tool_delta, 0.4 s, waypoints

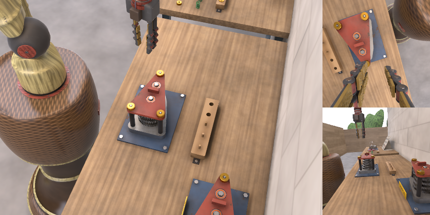R -54 876 910, 0 100 1, -85 0 53, 38. Camera 2018, 0 80 59, 100 0 0

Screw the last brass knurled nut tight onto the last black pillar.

done
